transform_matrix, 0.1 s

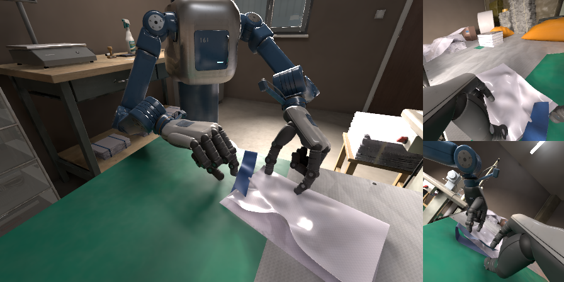R 804 -172 736, 46 39 -80, 62 50 61, 13, tips 22 42 177, 22 91 178, 8 61 105, -14 57 94, -30 56 85. L 861 -22 720, 12 -41 -90, -96 -27 -1, 46, tips 25 -20 177, 22 -112 178, 9 -62 104, -14 -58 92, -30 -56 83. Camera 1182 -333 1062, -83 27 -49, 31 95 0
right matrix: -0.633 0.619 0.465 0.804 0.774 0.500 0.389 -0.172 0.009 0.606 -0.795 0.736; gripper: 0.013; thumb: 0.022 0.042 0.177; index: 0.022 0.091 0.178; middle: 0.008 0.061 0.105; ring: -0.014 0.057 0.094; little: -0.030 0.056 0.085
left matrix: 0.239 -0.964 0.119 0.861 -0.871 -0.267 -0.412 -0.022 0.429 -0.005 -0.903 0.720; gripper: 0.046; thumb: 0.025 -0.020 0.177; index: 0.022 -0.112 0.178; middle: 0.009 -0.062 0.104; ring: -0.014 -0.058 0.092; little: -0.030 -0.056 0.083

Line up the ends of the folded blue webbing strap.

right matrix: -0.634 0.619 0.464 0.787 0.774 0.499 0.390 -0.189 0.010 0.606 -0.795 0.744; gripper: 0.014; thumb: 0.022 0.042 0.176; index: 0.023 0.091 0.178; middle: 0.009 0.062 0.105; little: -0.030 0.056 0.084
left matrix: 0.245 -0.963 0.113 0.860 -0.875 -0.270 -0.403 -0.021 0.418 -0.001 -0.908 0.706; gripper: 0.045; thumb: 0.021 -0.021 0.177; index: 0.021 -0.112 0.178; little: -0.030 -0.056 0.082
